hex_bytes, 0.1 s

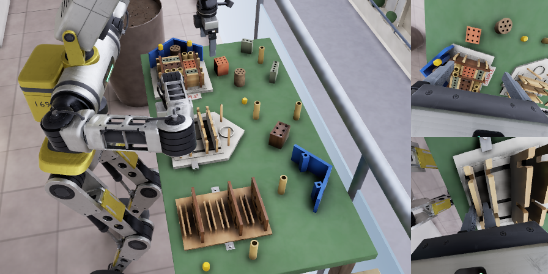R -110 1055 982, 0 100 0, 98 0 19, 17. L -6 940 1300, 0 100 0, 27 -1 -96, 110. Base. Camera 1112, -1 74 67, 100 2 0

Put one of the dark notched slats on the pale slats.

8017FF7E8800800800D85800800800800800800000800800800
